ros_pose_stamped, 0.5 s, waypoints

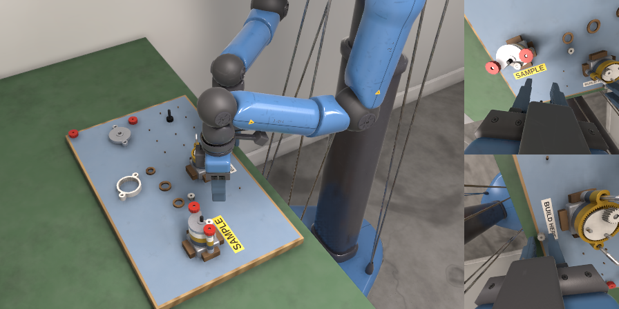R 288 -36 56, 0 0 -100, 100 -5 0, 27. L 417 157 135, 0 0 -100, -49 -87 0, 39. Base. Camera 779 864 1004, -35 -63 -70, -87 49 0
right_pose: {position: {x: 0.2880, y: -0.0359, z: 0.0557}, orientation: {x: -0.726, y: -0.688, z: -0.001, w: 0.001}}
right_gripper: {position: 0.0267}
left_pose: {position: {x: 0.4171, y: 0.1571, z: 0.1355}, orientation: {x: -0.968, y: 0.251, z: 0.002, w: 0.000}}
left_gripper: {position: 0.0392}
base: {forward: 0.0000, left: 0.0000, turn_left: 0.000}

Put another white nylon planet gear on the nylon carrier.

right_pose: {position: {x: 0.2875, y: -0.0356, z: 0.0395}, orientation: {x: -0.725, y: -0.689, z: 0.000, w: 0.001}}
left_pose: {position: {x: 0.4177, y: 0.1572, z: 0.1355}, orientation: {x: -0.968, y: 0.252, z: 0.002, w: 0.002}}
base: {forward: -0.0002, left: 0.0000, turn_left: 0.000}
